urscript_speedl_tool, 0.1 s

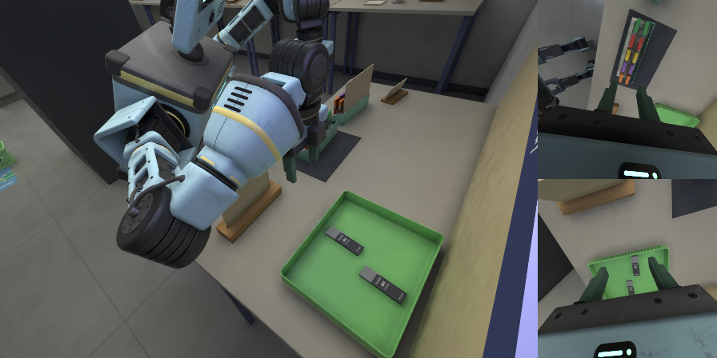R 24 363 380, 0 100 -1, 65 1 76, 70. L 77 344 689, 0 100 0, 84 0 -54, 34. Base. Camera 582, -10 72 69, 99 13 0

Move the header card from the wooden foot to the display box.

speedl(in_tool([0.000, 0.000, 0.000, 0.00, 0.00, 0.00]), a=5) # right
rq_move(92) # right
speedl(in_tool([0.000, 0.000, 0.000, 0.00, 0.00, 0.00]), a=5) # left
rq_move(176) # left
set_base([-0.057, -0.067, -0.05])
